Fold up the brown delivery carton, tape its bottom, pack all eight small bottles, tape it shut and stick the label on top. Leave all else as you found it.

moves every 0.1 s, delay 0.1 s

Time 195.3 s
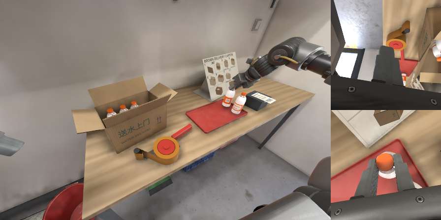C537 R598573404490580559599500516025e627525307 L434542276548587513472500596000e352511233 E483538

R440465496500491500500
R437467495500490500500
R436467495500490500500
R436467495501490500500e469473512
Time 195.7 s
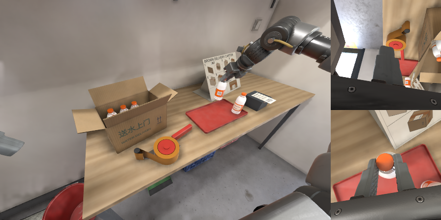C537 R577561402483580558596500528025e618516312 L434542276548587513472500596000e352511233 E483538

R437467495501490500500e467473511
R436467495500490500500e464474511
R435466495500490501500e460475511
R435467495500490500500e457475509
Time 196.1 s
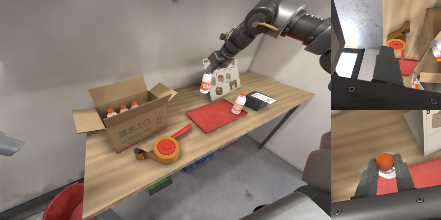C537 R548547401475580554591500542025e603506317 L434542276548587513472500596000e352511233 E483538

R435466495501490500500e454476507
R434466494501490500500e451477506
R434469491501491500500e451479504
R434473487500492500500e452481501
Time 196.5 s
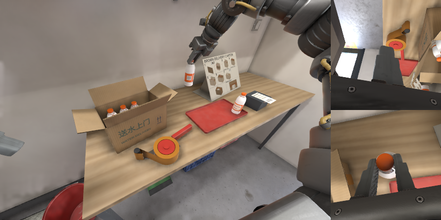C537 R522534398467580551584500554025e584496319 L434542276548587513472500596000e352511233 E483538

R436481479500495500500
R437488471500497500500
R439494465
R440498463
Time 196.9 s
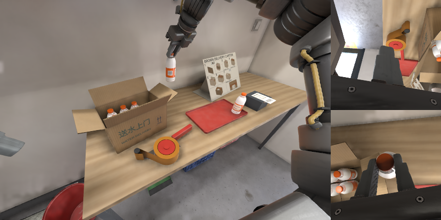C537 R499529390465580549581500558025e567491319 L434542276548587513472500596000e352511233 E483538

R439502465
R442507470
R456519480
R473529489
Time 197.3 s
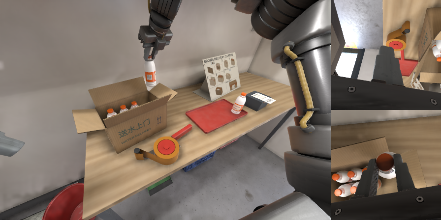C537 R476531377465580549581500558025e553490318 L434542276548587513472500596000e352511233 E483538

R489524496
R498510499500499501500
hold
hold
